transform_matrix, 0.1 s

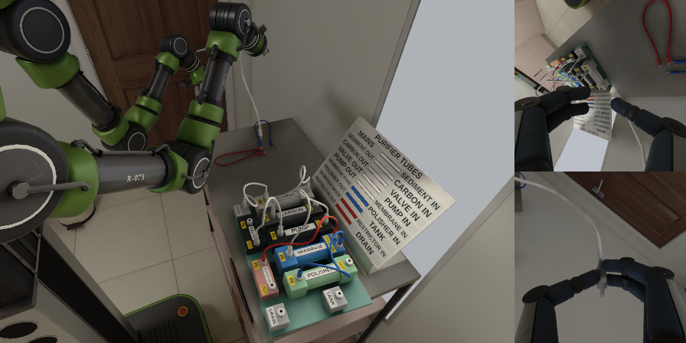R 613 325 1444, 40 89 -20, -54 41 74, 3, tips 0 -9 125, 12 10 131, -12 12 132. L 496 407 1178, 20 -57 -79, 67 68 -31, 26, tips 0 22 129, 12 -21 131, -12 -21 131. Base. Camera 250 -514 1757, 30 65 -70, 91 -41 1
right matrix: -0.742 -0.538 0.400 0.613 0.188 0.405 0.895 0.325 -0.644 0.739 -0.200 1.444; gripper: 0.003; thumb: 0.000 -0.009 0.125; index: 0.012 0.010 0.131; middle: -0.012 0.012 0.132
left matrix: -0.716 0.667 0.205 0.496 0.466 0.676 -0.571 0.407 -0.520 -0.314 -0.795 1.178; gripper: 0.026; thumb: 0.000 0.022 0.129; index: 0.012 -0.021 0.131; middle: -0.012 -0.021 0.131
base: 0.000 0.000 0.000

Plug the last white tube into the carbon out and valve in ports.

right matrix: -0.707 -0.570 0.417 0.618 0.163 0.443 0.882 0.340 -0.688 0.692 -0.220 1.444; gripper: 0.000; thumb: 0.000 0.009 0.110; index: 0.012 -0.008 0.118; middle: -0.012 -0.009 0.117
